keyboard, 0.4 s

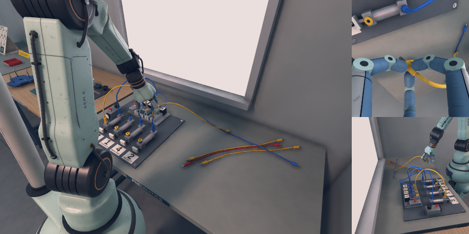R -100 483 671, 31 95 5, 93 -31 17, 11, tips 0 -14 130, 12 4 132, -12 5 132. Base. Camera 693, 0 60 80, 100 1 0

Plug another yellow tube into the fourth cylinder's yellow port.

> a59 f40 w14 i2 e2 l13 x11
